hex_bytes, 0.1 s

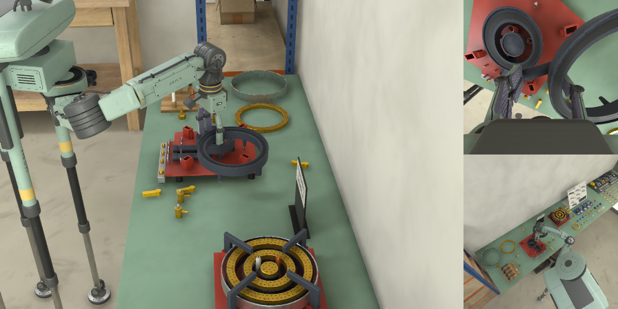R -70 858 1398, -1 100 3, 57 3 -82, 67. Base. Camera 1005, -1 56 83, 100 1 0

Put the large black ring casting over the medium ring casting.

7FF6F07F87E68076CF843800800800
